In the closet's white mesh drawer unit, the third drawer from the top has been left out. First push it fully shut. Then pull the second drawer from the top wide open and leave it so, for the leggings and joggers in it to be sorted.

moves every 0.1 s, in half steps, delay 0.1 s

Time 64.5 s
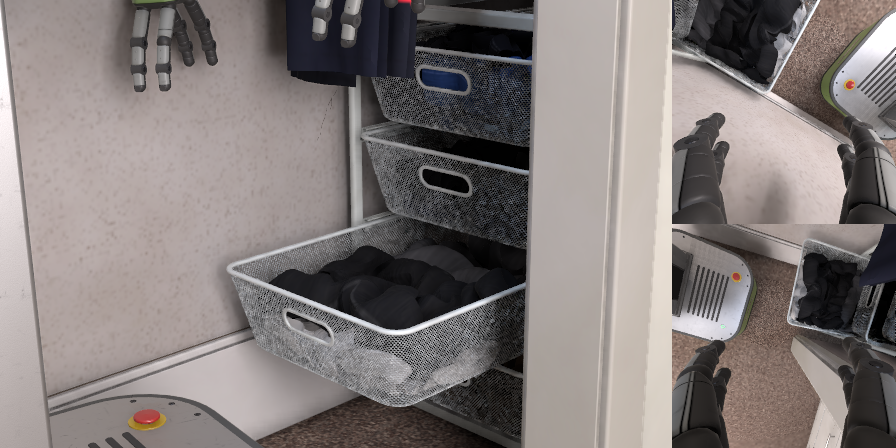C517 R511537569496598519554486583126t518426647i518574647m482574647r482426647e475502496 L445561633509600504470507405126t518574647i518426647m482426647r482574647e411514561

hold
R500502500 L498502499
R500510500e500512500 L498510499e500512500
R498520499e500524500 L500522500e500524500
R499532497e500534500 L500532500e500534500
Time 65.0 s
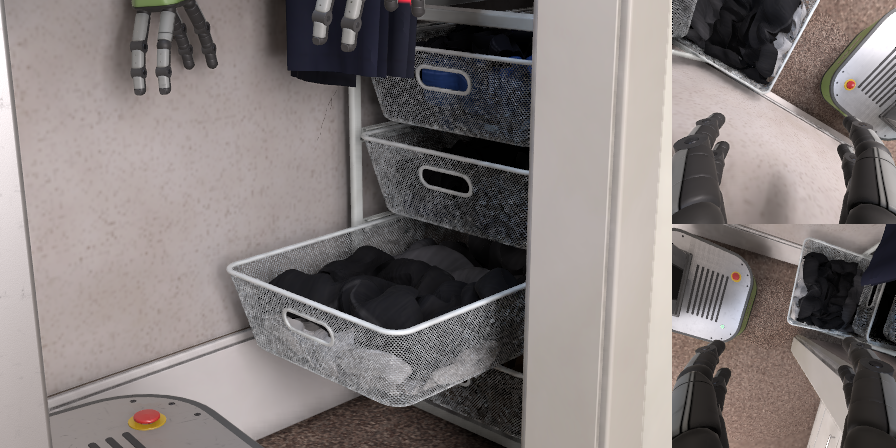C517 R511539569496598519554486583126t518426647i518574647m482574647r482426647e475504496 L445564633508600504470507405126t518574647i518426647m482426647r482574647e411516561

R499540497e498540499 L500540500e500538500
R498550499e498544499 L499548497e499542497
R500552500e498546499 L499550497e499544497
R500548500e500546500 L500548500e498546499
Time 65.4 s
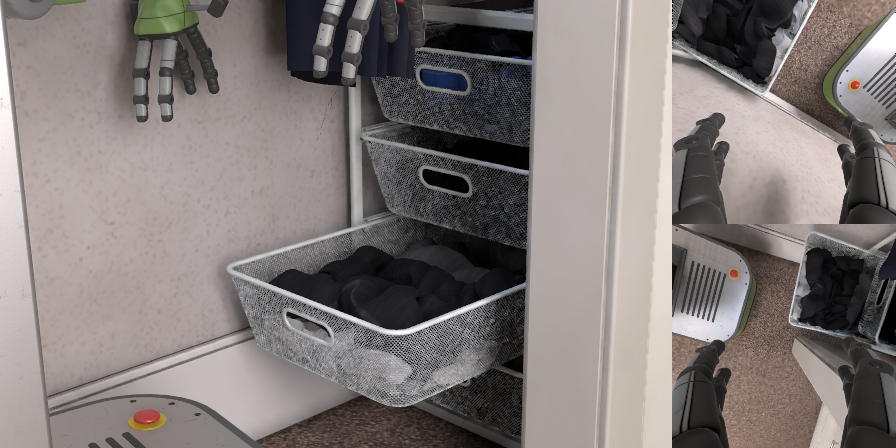C517 R511550569496598519554487583126t518426647i518574647m482574647r482426647e475514496 L445574633508600504470506405126t518574647i518426647m482426647r482574647e411525561

R500542500e500544500 L500542500e500546500
R498542499e500544500 L498542499e500546500
R499544497e500546500 L498544499e500544500
R499542497e500544500 L500542500e500544500
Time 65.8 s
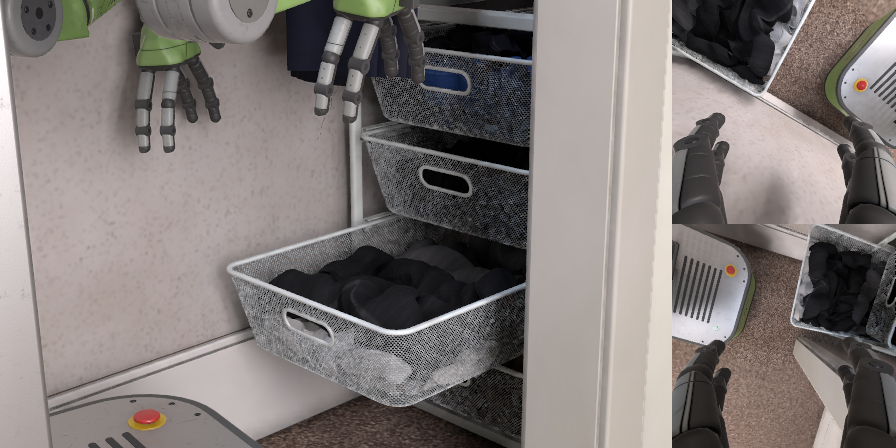C517 R511560569496598519554487583126t518426647i518574647m482574647r482426647e475524496 L445584633508600504470506405126t518574647i518426647m482426647r482574647e411535561

R500540500e500542500 L500542500e500544500
R500542500e500542500 L500542500e500542500
R500542500e500542500 L498540499e500542500
R498540499e500542500 L498538499e500542500
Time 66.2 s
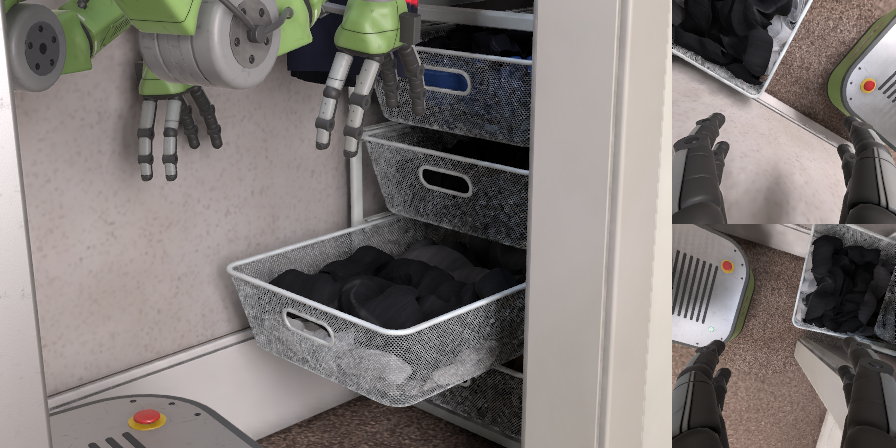C517 R511569569496598519554486583126t518426647i518574647m482574647r482426647e475533496 L445594633508600504470506405126t518574647i518426647m482426647r482574647e411545561

R498540499e500544500 L500540500e500542500
R498542499e500544500 L501542498e500542500
R500542500e500542500 L499542497e500544500
R500542500e500542500 L498542499e500544500
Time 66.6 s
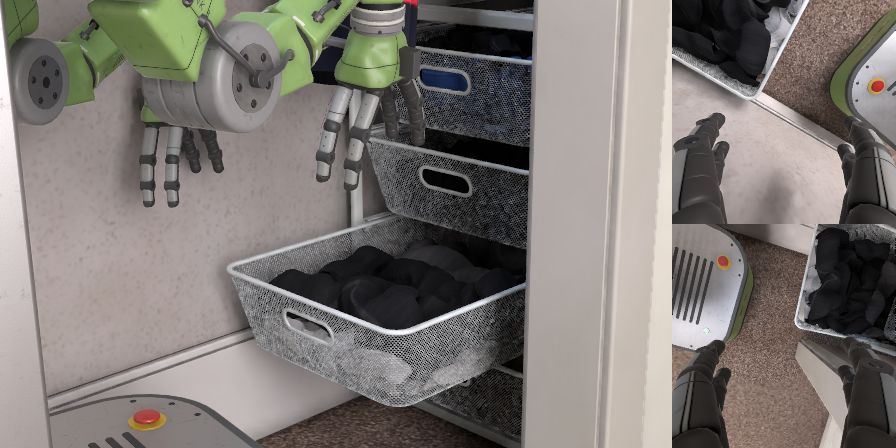C517 R511578569496598519554486583126t518426647i518574647m482574647r482426647e475542496 L445603633508600504470506405126t518574647i518426647m482426647r482574647e411554561

R499540497e500542500 L500540500e500542500
R499534497e500540500 L500534500e502540501
R500524500e502532501 L500524500e501536503
R500514500e502518501 L500512500e502522501
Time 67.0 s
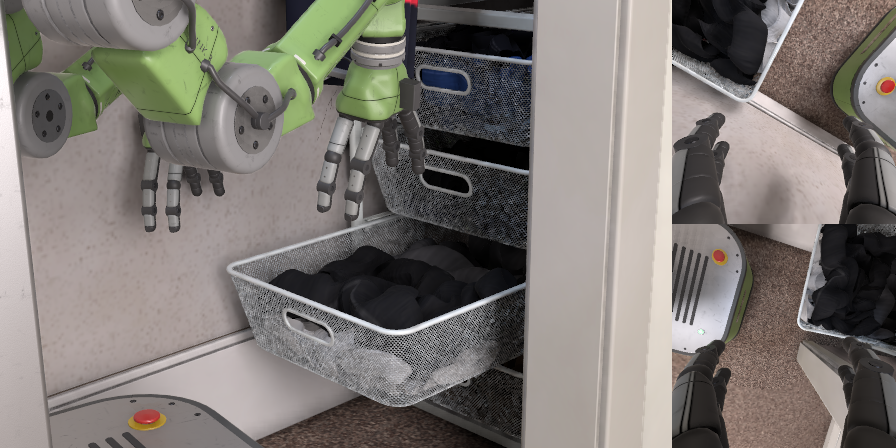C517 R511586569496598519555486583126t518426647i518574647m482574647r482426647e475551496 L445610633509600504470507405126t518574647i518426647m482426647r482574647e411563561

hold
hold
hold
hold
L519504501501502498500t500495500i500505500m500505500r500495500
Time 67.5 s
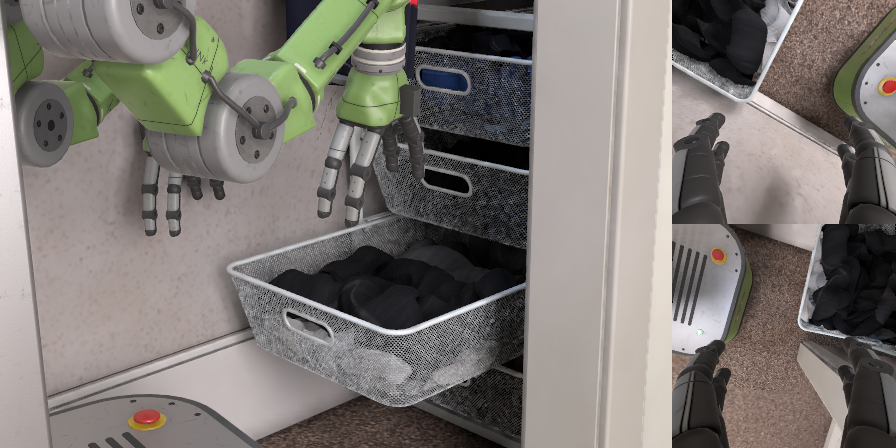C517 R511587569496598519554486583126t518426647i518574647m482574647r482426647e475551496 L445611633508600504470507405126t518574647i518426647m482426647r482574647e411564561

L540510501502504497500t500489500i500511500m500511500r500489500
L559514502505508496500t500488500i500512500m500512500r500488500
L574516502506510495500t500490500i500511500m500511500r500489500
L582518500507510493500t500493500i500511500m500511500r500489500
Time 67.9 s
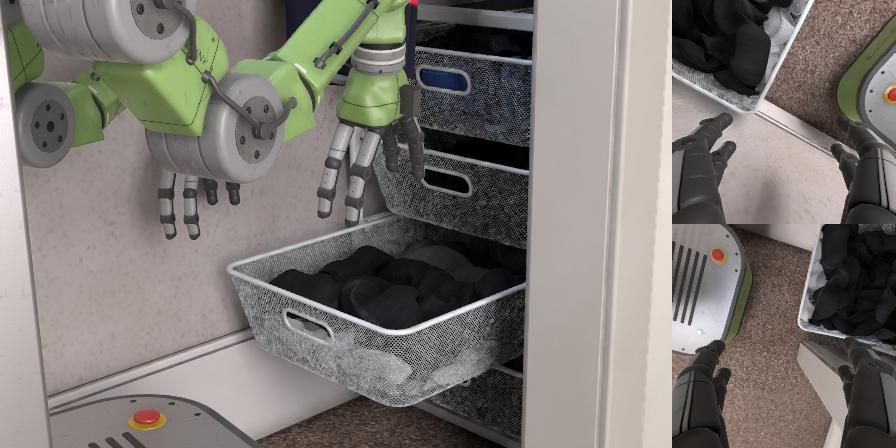C517 R511587569496598519554486583126t518426647i518574647m482574647r482426647e475551496 L455613634511599506466510406109t518562647i518438647m482438647r482562647e411565565

L586518498507512493500t500495500i500511500m500511500r500489500
L586520491508514491500t500495500i500511500m500511500r500489500
L582524483511516491500t500494500i500511500m500511500r500489500
L573528470515520488500t500493500i500511500m500511500r500489500
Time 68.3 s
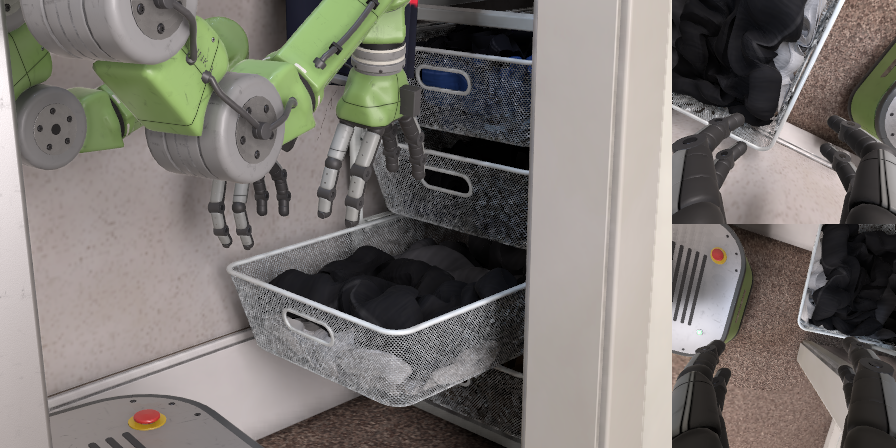C517 R511587569496598519554487583126t518426647i518574647m482574647r482426647e475552496 L474618633516598511458517411088t518555647i518451647m482451647r482549647e413567570

L564530456518524488500t500492500i500511500m500511500r500489500
L537532438519526486500t500491500i500512500m500512500r500488500
L508532424519526486500t500491500i500510500m500510500r500490500
R498498499 L481528417520524489500t500491500i500505500m500505500r500495500
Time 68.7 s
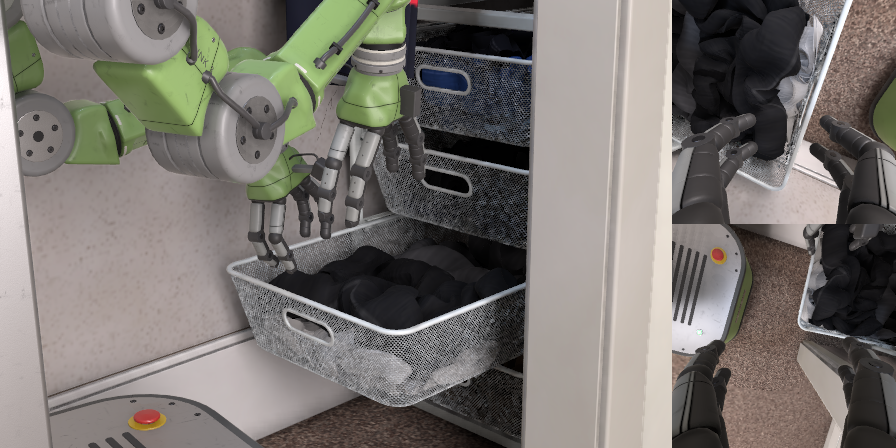C517 R511587569496598519554487583126t518426647i518574647m482574647r482426647e475552496 L485625623526594520445532423065t518545647i518464647m482464647r482536647e403567565

L466524419520522489500t500490500i500504500m500504500r500497500
L462526421518520491500t500497499i500506499m500506499r500494499
L464532425518520491500t500487497i500522494m500522494r500478494
L476546443516518494500t500496500i500500499m500500499r500499500
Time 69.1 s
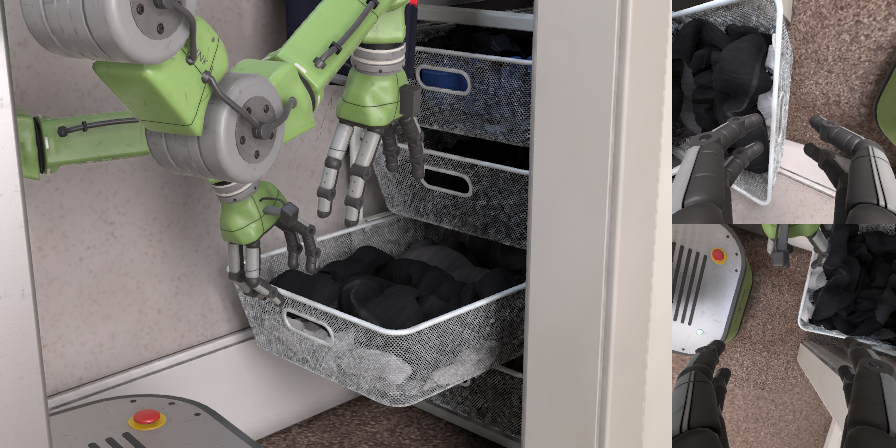C517 R511586569496598519554486583126t518426647i518574647m482574647r482426647e475551496 L479630605536589529436546438048t518535646i518471646m482471646r482529646e383562563

L490560464511512495500t500490499i500508498m500508498r500492498
L503568488507508497500t500502502i500489503m500489503r500511503
L511568505504504498500t500502501
L517554514
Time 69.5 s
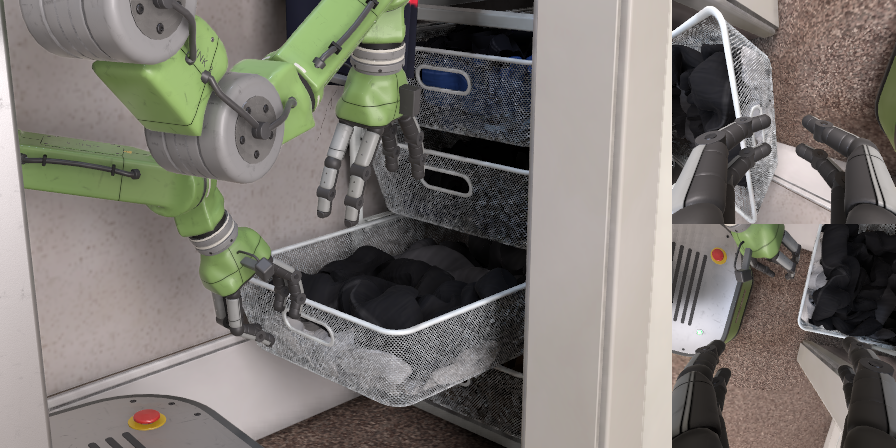C517 R511586569496598519554486583126t518426647i518574647m482574647r482426647e475551496 L478644600541585532433553448037t518528646i518475646m482475646r482525646e382563568

L521536519r500504500
L528516526501500498500
L537502535502500497500
L551498547502500497500
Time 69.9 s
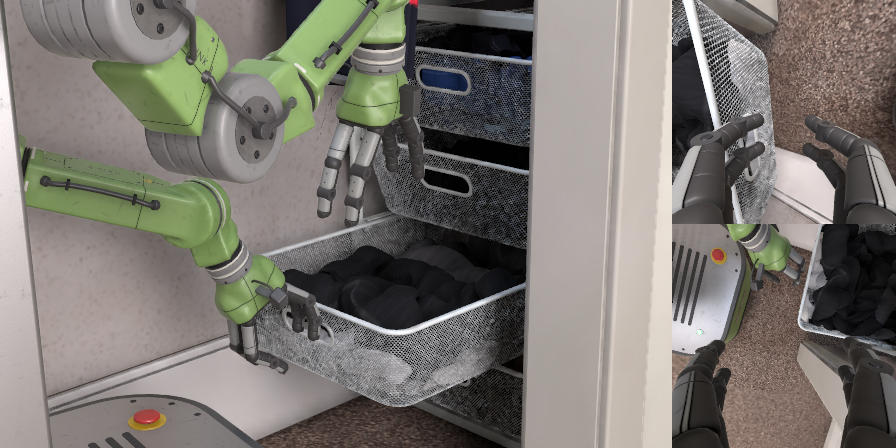C517 R511586569496598519554486583126t518426647i518574647m482574647r482426647e475551496 L484651605543584533433554448045t518530647i518470647m482470647r482531647e390567566

L563496557503500495500
L574494565504500493500m500494500
L576492569506500495500m500493500
L576492569504500493500m500492501
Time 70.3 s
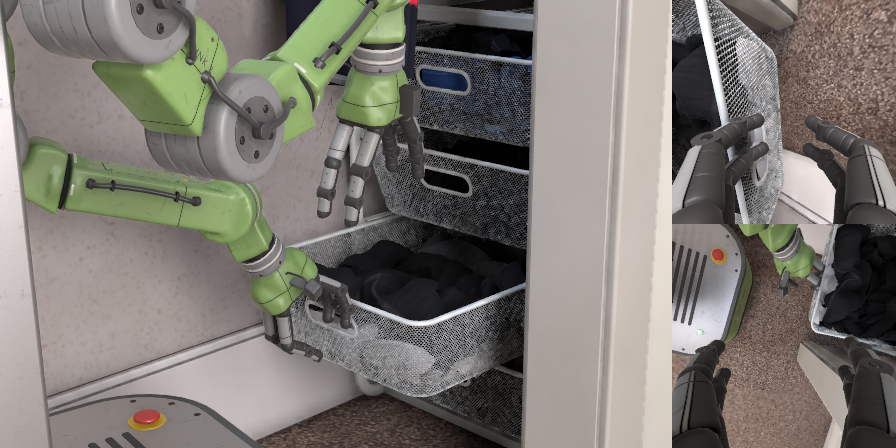C517 R511587569496598519554486583126t518426647i518574647m482574647r482426647e475551496 L497651617545582535435557450044t518531647i518470647m482475646r482531647e405570569

L576492569504500493500i500498500m500490501
L576492569505500496500m500489501
L578492567505500496500m500489501
L576494566504500493500m500488501
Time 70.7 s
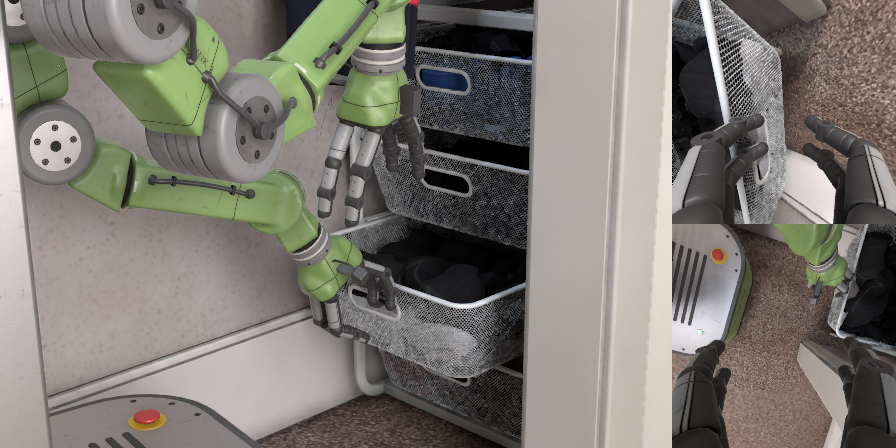C517 R511587569496598519554486583126t518426647i518574647m482574647r482426647e475551496 L513651632548579538438561452045t518531647i518469647m482473646r482531647e422571577

L572496566504500493500m500488501
L563496560503500495500m500488500
L554496549503500495500m500489500
L540498537i500501500
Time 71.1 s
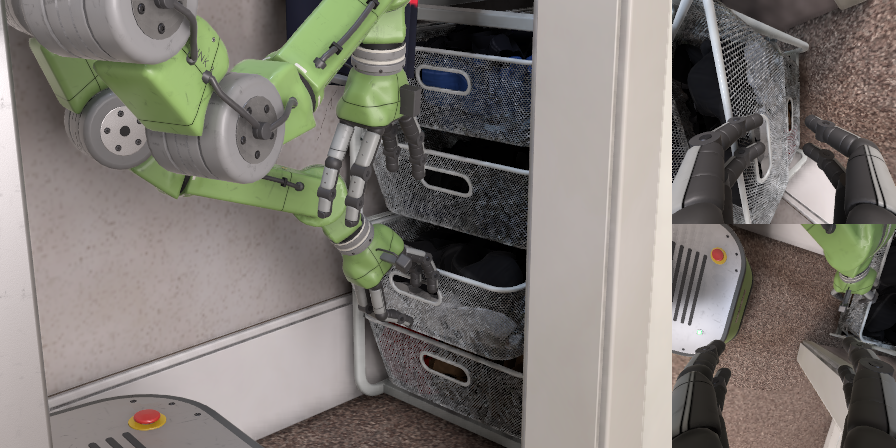C517 R511587569496598519554486583126t518426647i518574647m482574647r482426647e475551496 L528650646552575540441566453046t518530647i518469647m482467647r482531647e437568586

L530500527503502499500
L523498523m500497500
L518498517500500500500
L512498511m500498501
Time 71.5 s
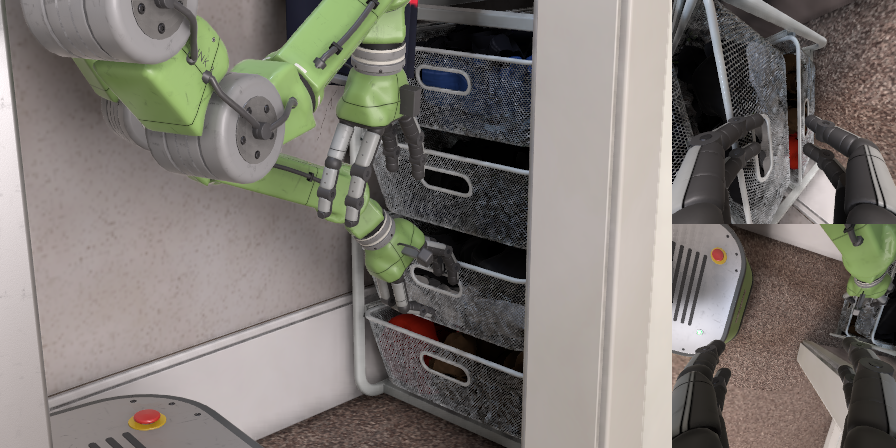C517 R511587569496598519554486583126t518426647i518574647m482574647r482426647e475551496 L534650652553574541441567455045t518531647i518469647m482465646r482531647e445565591

L507498507m500499501
L505500506m500499501
L504500505m500499501
L505502503
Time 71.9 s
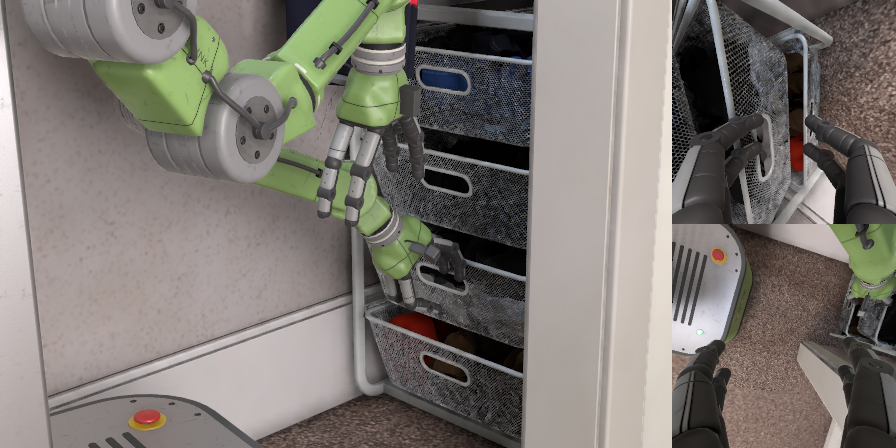C517 R511587569496598519554486583126t518426647i518574647m482574647r482426647e475551496 L536650654553574541442567455045t518531647i518469647m482467647r482531647e447564593

L507502504m500498500
hold
L504504505m500497500
Lm500496501
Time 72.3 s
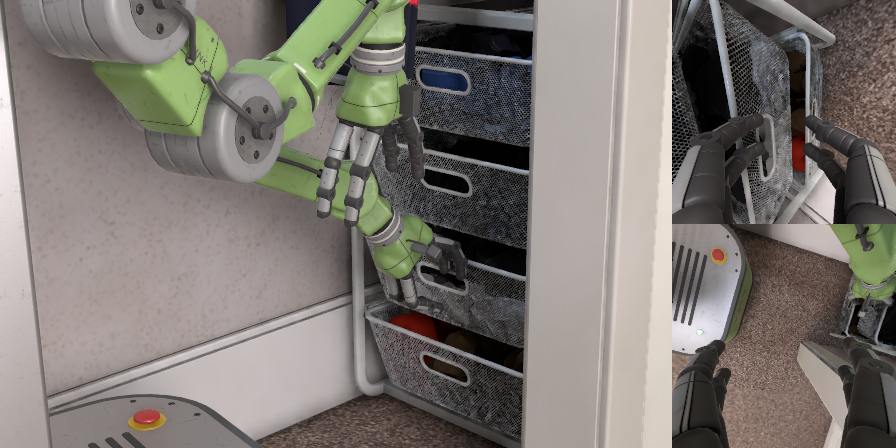C517 R511587569496598519554486583126t518426647i518574647m482574647r482426647e475551496 L536649654554573542442568456045t518531647i518469647m482471646r482531647e447564593

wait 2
L503504502m500495501
Lm500494502
L491496496497498501500
L475482488501496496500
L461458483507494490500
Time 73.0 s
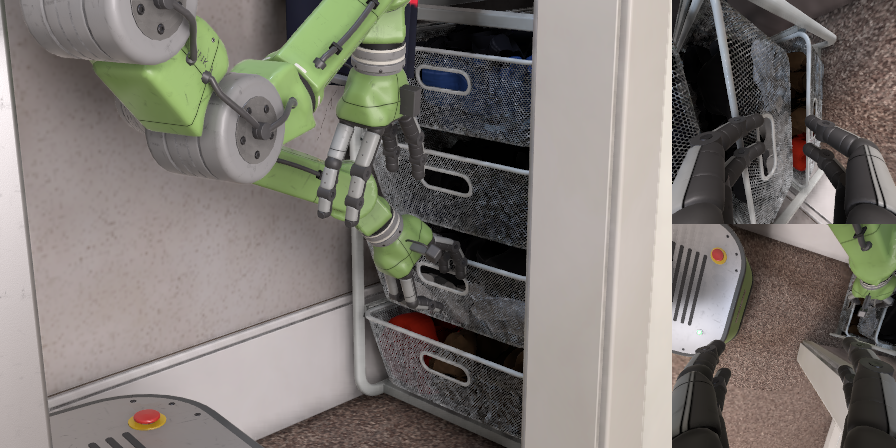C517 R511587569495598519554487583126t518426647i518574647m482574647r482426647e475552496 L535648654554572543443569455045t518530647i518469647m482467648r482531647e443566590

L452434485514490483500m500502499
R498498499 L462420496516488480500m500503499
L478412511519488479500m500503499
L488408521522486479500
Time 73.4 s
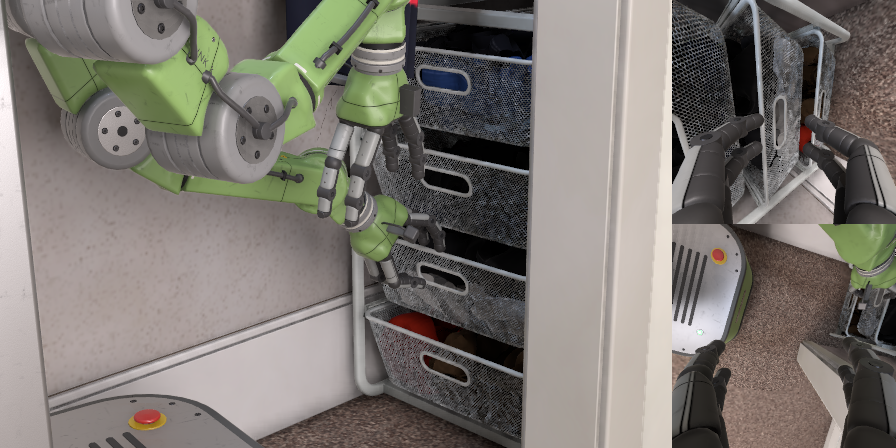C517 R511586569496598519554486583126t518426647i518574647m482574647r482426647e475551496 L528633653559560554456580459045t518531647i518469647m482467647r482531647e428570581

L489410524522486479500
L489410524522488479500
L491412523521488480500
L500428522516490487500
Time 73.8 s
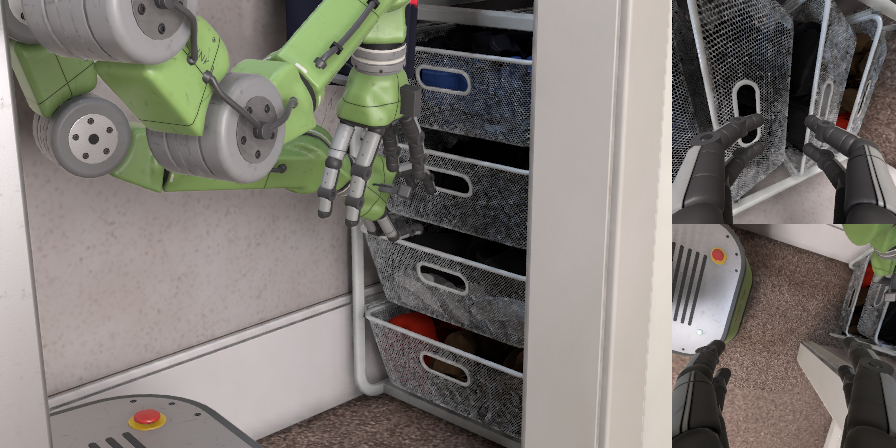C517 R511587569496598519554487583126t518426647i518574647m482574647r482426647e475551496 L526613658561542567472591469045t518531647i518469647m482468647r482531647e423571577

L510452521510494492500
L510472517
hold
L500496500
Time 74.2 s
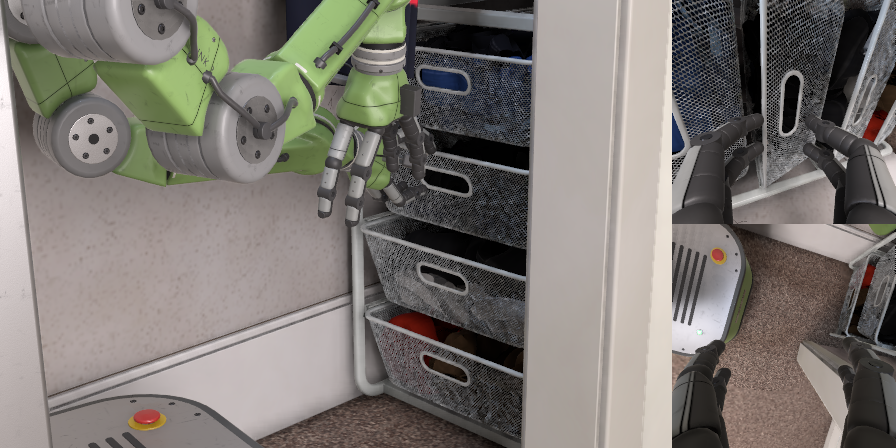C517 R511587569496598519554487583126t518426647i518574647m482574647r482426647e475551496 L528604663560535572478594473045t518531647i518469647m482468647r482531647e424570578

hold
hold
hold
L510498510
L523498520501500498500
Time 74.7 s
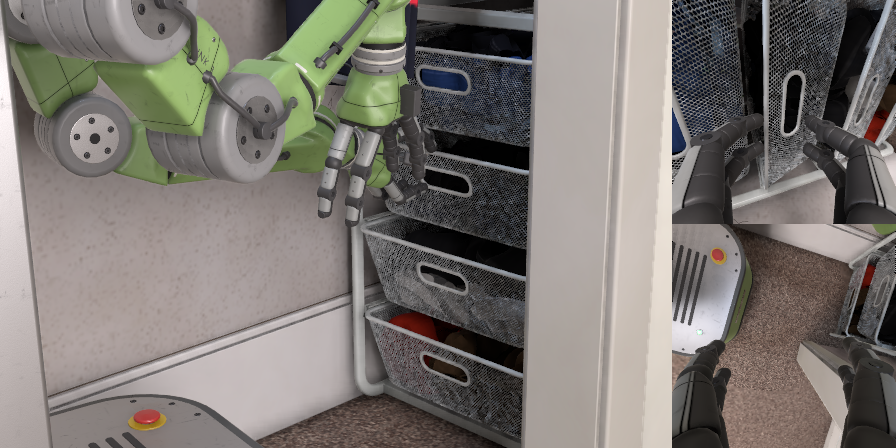C517 R511587569496598519554486583126t518426647i518574647m482574647r482426647e475551496 L528604663560534572478594474045t518531647i518469647m482468647r482531647e426570579

L526498522
L521498519
L518498517
L515500513t500497500i500503500m500504500r500497500
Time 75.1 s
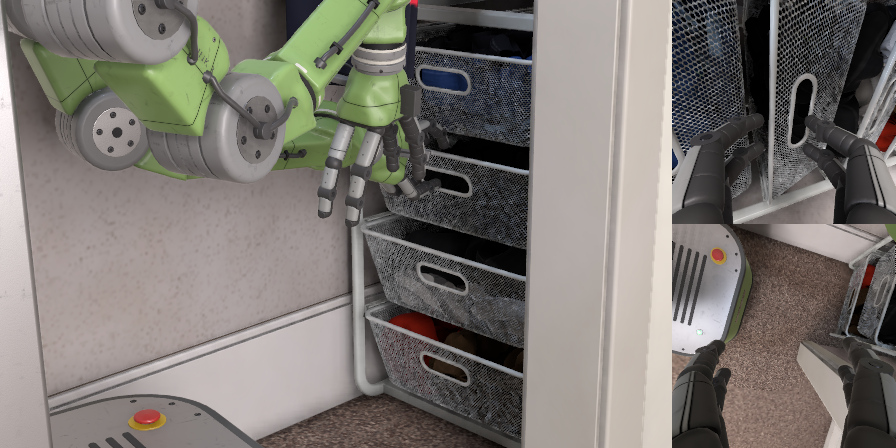C517 R511587569496598519554487583126t518426647i518574647m482574647r482426647e475551496 L534604668560534572479594474045t518531647i518469647m482468647r482531647e431569583

L512500511t500494500i500505500m500506500r500495500
L510502510i500505500
L507502507t500494500i500505500m500506500r500495500
L505502503t500494500i500505500m500506500r500495500
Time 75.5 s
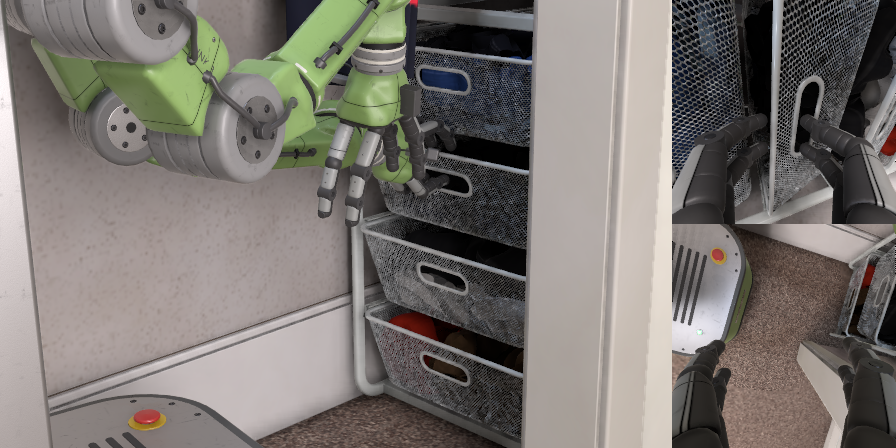C517 R511587569496598519554487583126t518426647i518574647m482574647r482426647e475551496 L536605670560534572479594474034t518524647i518475647m482474647r482526647e434568585

L503502502t500494500i500505500m500506500r500495500
L502502501t500494500i500505500m500506500r500495500
Lt500500499i500505500m500506500r500495500
Li500505500m500506500r500495500
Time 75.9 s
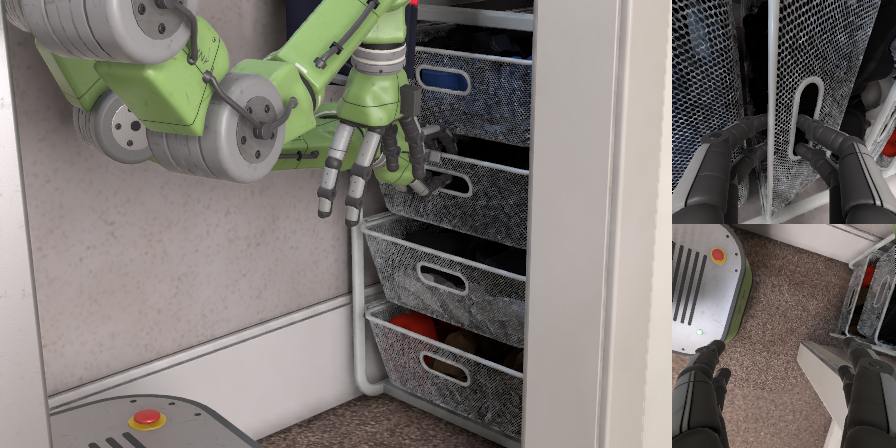C517 R511587569496598519554487583126t518426647i518574647m482574647r482426647e475551496 L537606671560534572478594474023t518519647i518480647m482481647r482520647e435568585

Li500505500m500506500r500495500
Li500506500m500506500r500495500
Li500506500m500501500r500500499
Lt500501501i500506500m500501499
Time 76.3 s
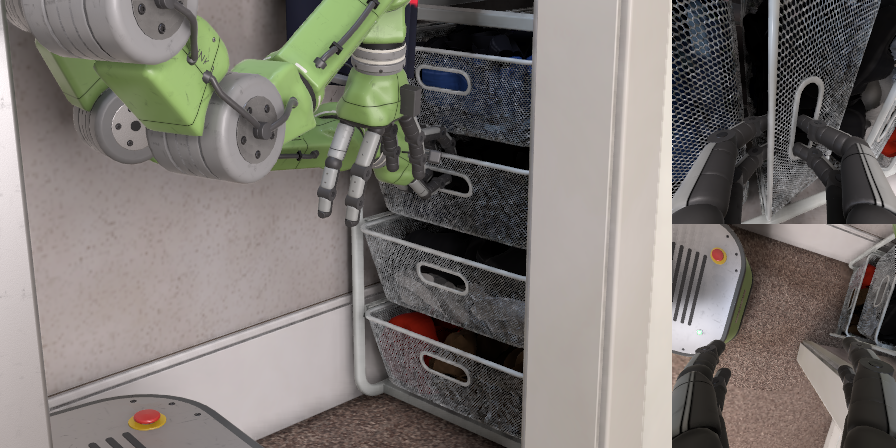C517 R511587569496598519554487583126t518426647i518574647m482574647r482426647e475551496 L537605671560534572478594474018t518521646i518487647m482485648r482518647e435568585

Li500506500
Lt500501500i500506500m500501499r500500501
Li500506500r500501501
Lt500495498i500506497m500507497r500495498
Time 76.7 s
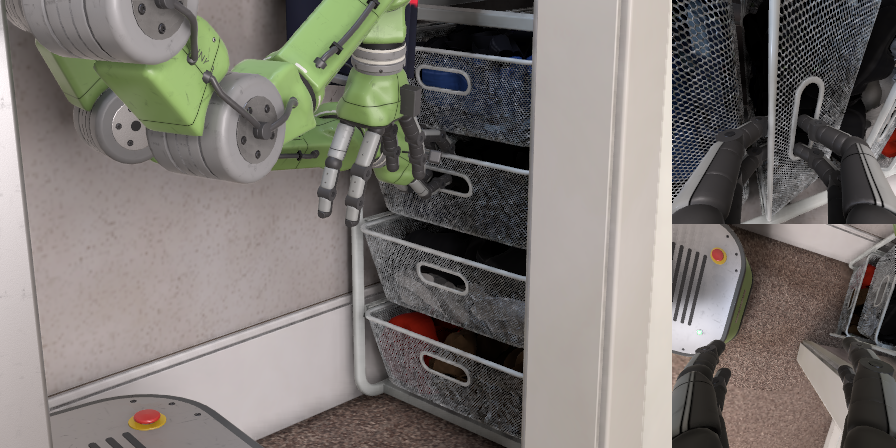C517 R511587569496598519554487583126t518426647i518574647m482574647r482426647e475551496 L537605671560534572479594474014t518522646i518492648m482485647r482519647e435568585

L497498498t500490498i500511494m500513495r500488496
Lt500488496i500515491m500518492r500483493
hold
Li500511494m500514494
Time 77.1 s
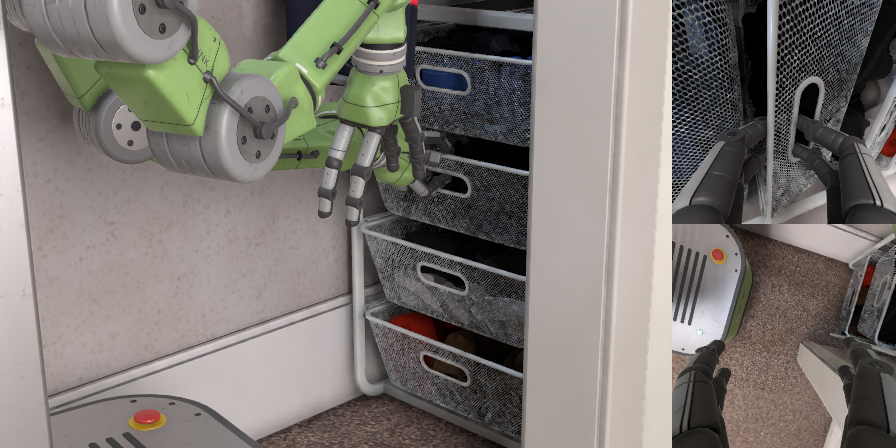C517 R511587569496598519554487583126t518426647i518574647m482574647r482426647e475552496 L536606671560535572478594473000t518516645i518500643m482494643r482515645e435568585

Li500506498m500506498
L498490496i500503499m500503499
L489490488r500486495
L477490477
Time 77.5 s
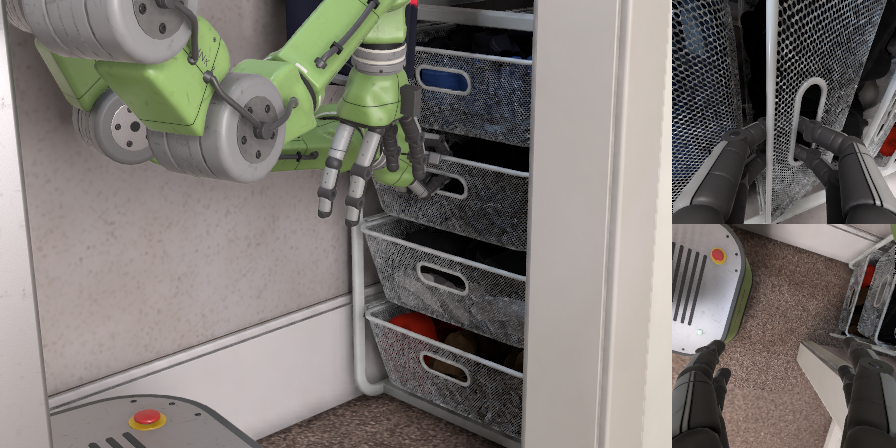C517 R511587569496598519554487583126t518426647i518574647m482574647r482426647e475551496 L536606670560535572478594473000t518515644i518501643m482496643r482515645e434569585

L463490462t500494498
L451490452
L437490440499500502500i500503499
L426490431495500504500t500493497r500486494
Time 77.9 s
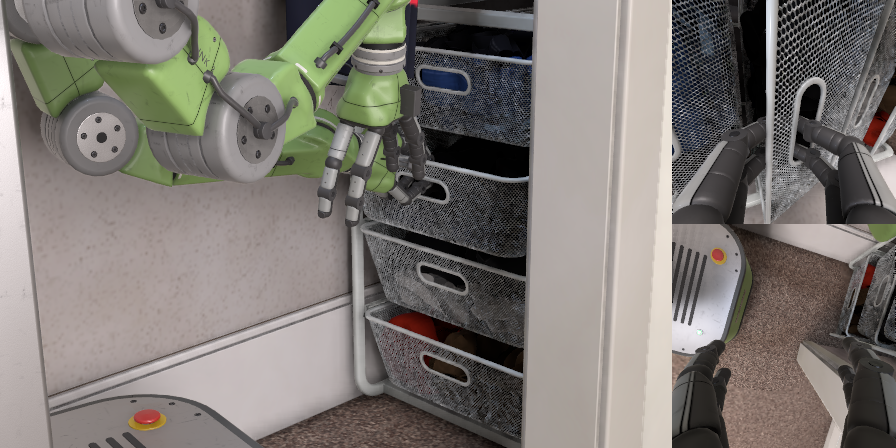C517 R511587569496598519554487583126t518426647i518574647m482574647r482426647e475551496 L525606660560536572477593472000t518515645i518501643m482496643r482514645e422571577

L421488427489500509500
L423486428484500516500e425496461
L426486431479500520500m500503499e435492468
L428484432474500521500i500506497m500502500e445488475
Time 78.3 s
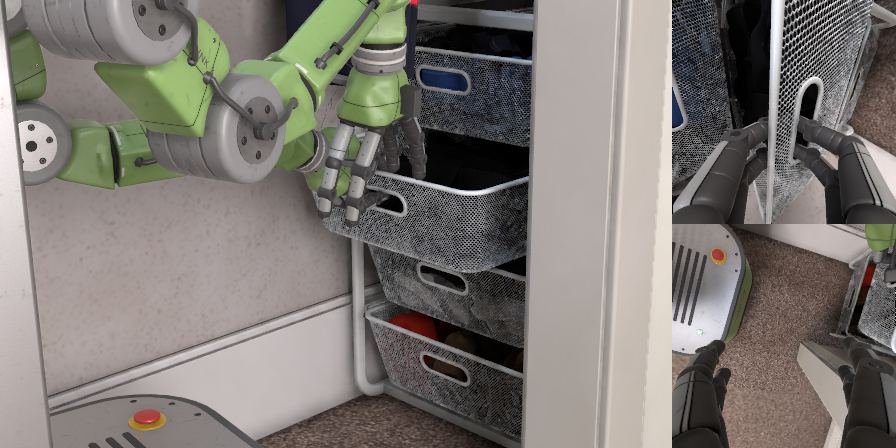C517 R511587569495598519555487583126t518426647i518574647m482574647r482426647e475552496 L508606645555551566467586461000t518515645i518502642m482497643r482514645e405570568

L433484435473500522500m500501500r500486493
L435484439471500524500
L437482440471500524500i500502499m500505497r500487494
L435482439471500524500t500492497i500504498r500488495
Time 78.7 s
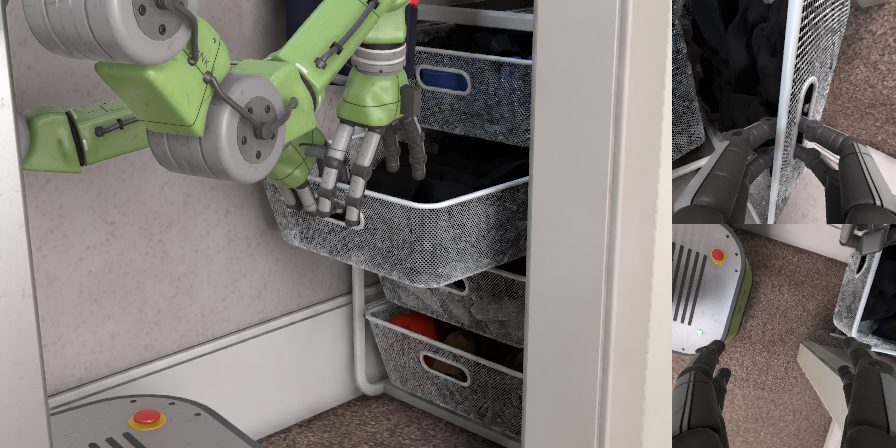C517 R511587570496598519554487583126t518426647i518574647m482574647r482426647e475552496 L494607631544573552453568444000t518517646i518503642m482498643r482515646e397567564

L433480435471500524500
L430482433471500524500
L425494429474500524500i500511493m500511494r500493497
L425502432479498520500i500514491m500514492
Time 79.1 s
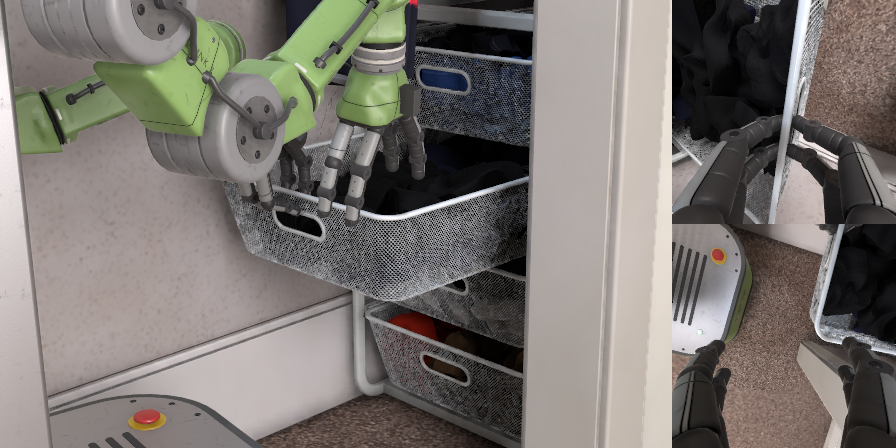C517 R511587569496598519554487583126t518426647i518574647m482574647r482426647e475552496 L479604616531588536443548433001t518514645i518497645m482493645r482510644e391562562

L435502443485498514500t500495498
L447500454490500508500t500497499i500509495m500509496r500497499
L462502467495500504500t500499500i500501500m500501500r500499500
L474502478t500500499i500498501m500498501r500499500
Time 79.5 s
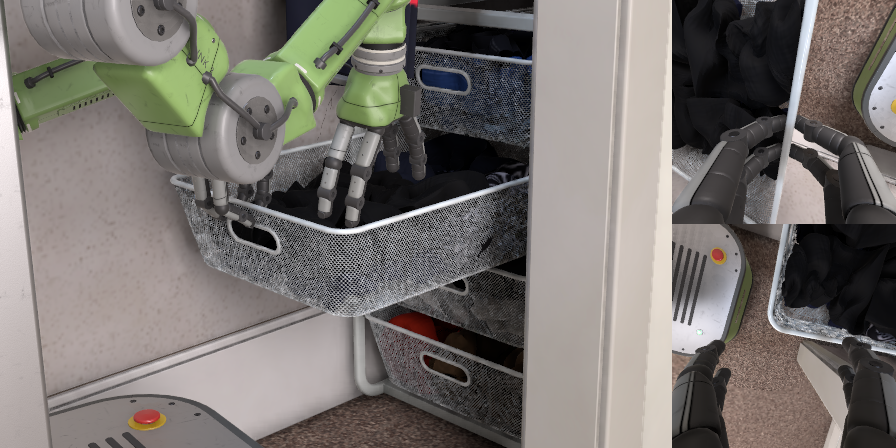C517 R511587569496598519554486583126t518426647i518574647m482574647r482426647e476552496 L467604606525592530441539429001t518515645i518498645m482493644r482511644e381558560

L486502488499500502500t500501500i500498501r500501500
L495502497t500502500i500498500m500498500r500502500
Lt500503500i500498499m500498499r500503500
Lt500508501i500490500m500490500r500508501
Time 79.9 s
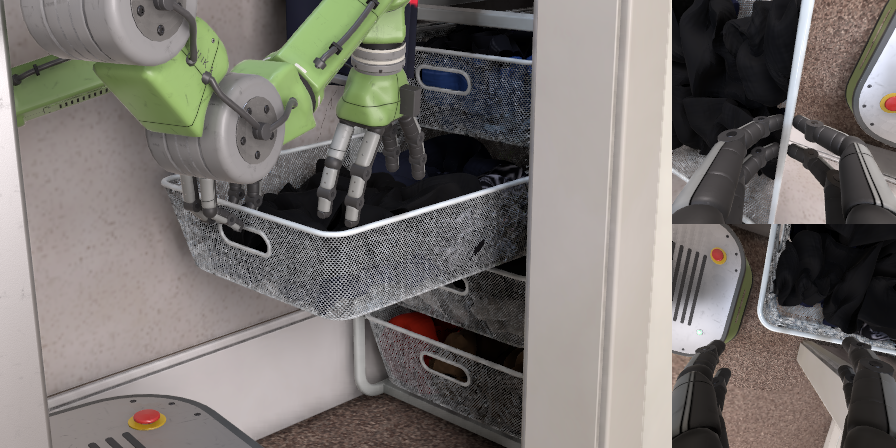C517 R511587569496598519554486583126t518426647i518574647m482574647r482426647e476552496 L466604604524593529441538429007t518517645i518494646m482490645r482512644e379557560

Lt500509501i500480500m500484501r500511502
Li500483501m500487501r500510502
L502500501t500502501m500493501
Lr500504501
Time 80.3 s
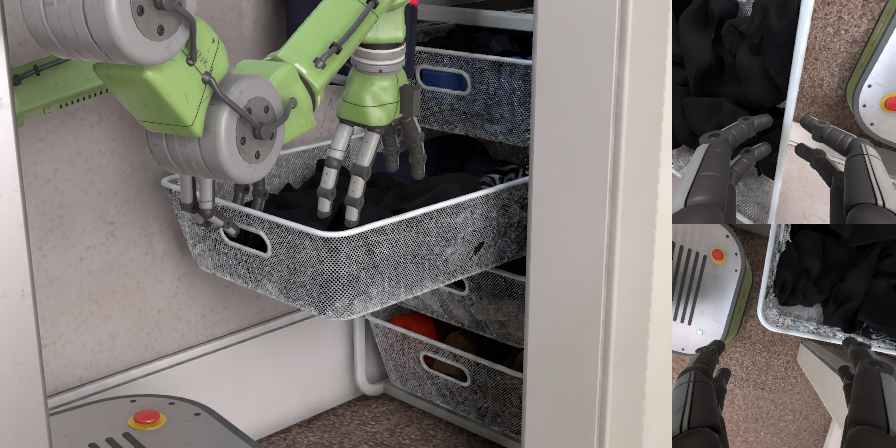C517 R511587569496598519554486583126t518426647i518574647m482574647r482426647e476552496 L466604604524593529441538429033t518525646i518477646m482476646r482523646e379557560

hold
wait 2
L500496500t500504500i500495500m500496500r500504500
L500494500t500503500i500497500m500497500r500503500
L499492497t500508500i500492500m500492500r500508500
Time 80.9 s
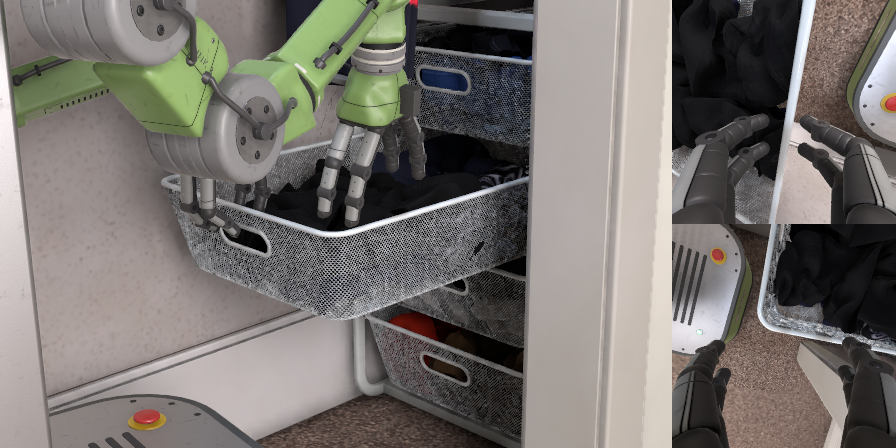C517 R511587569496598519554486583126t518426647i518574647m482574647r482426647e475552496 L466604604524593529441538429037t518527647i518473646m482474647r482526646e380557560

L499490497t500502500i500497500m500497500r500503500
L498486499t500507500i500493500m500493500r500507500
L498482499t500502500i500497500m500497500r500503500
L498476499t500508500i500492500m500492500r500508500
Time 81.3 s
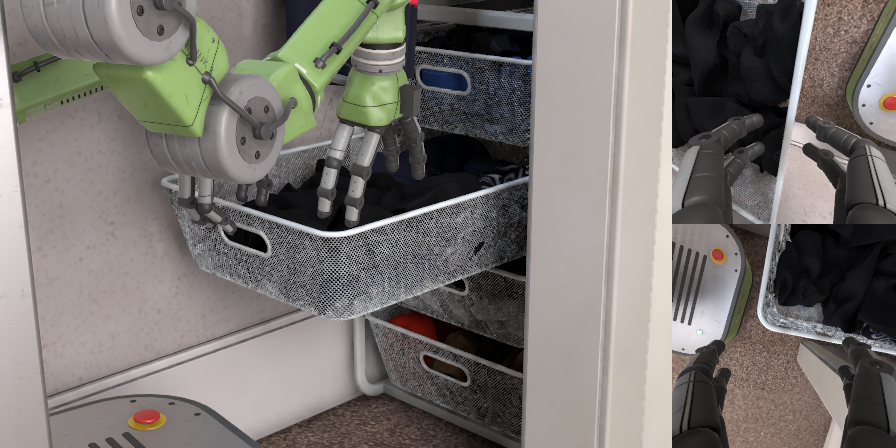C517 R511587569496598519554486583126t518426647i518574647m482574647r482426647e476552496 L466602604524593529441538429049t518533647i518468646m482468647r482532646e379556560

L497472498t500502500i500497500m500497500r500503500
L496464495t500507500i500493500m500493500r500507500
L496454495t500502500i500498500m500498500r500503500e504498505
L493444493t500507500i500493500m500493500r500508500e505498506
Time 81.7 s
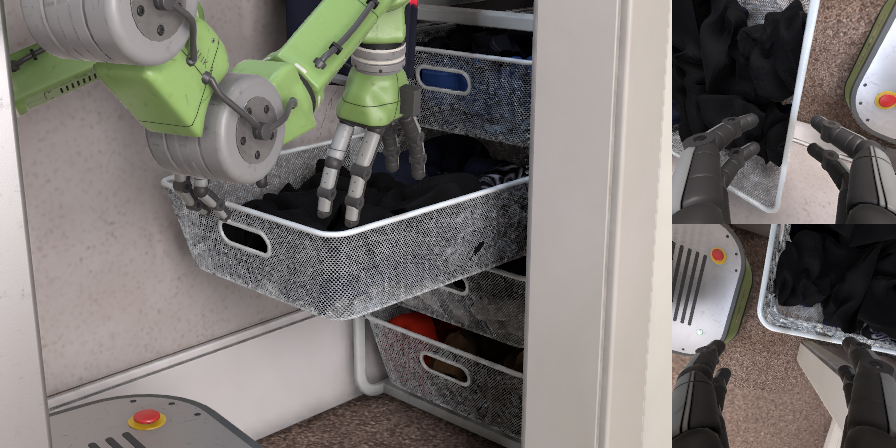C517 R511587569496598519554486583126t518426647i518574647m482574647r482426647e476552496 L465594603524593529441538429061t518539647i518462646m482462647r482538647e380555561

L491440492t500502500i500497500m500498500r500502500
L491446492t500507500i500493500m500493500r500507500
L493458493t500511500i500489500m500489500r500510500
L497476498i500489500m500489500r500511500
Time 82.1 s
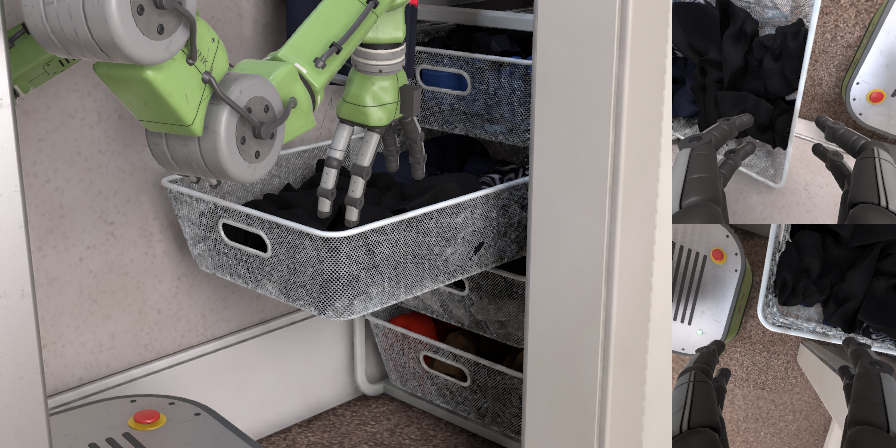C517 R511587569496598519554486583126t518426647i518574647m482574647r482426647e475552496 L463583602524593529441538429073t518545647i518456646m482456647r482544647e380553562

Li500493500r500507500
hold
hold
L499500497
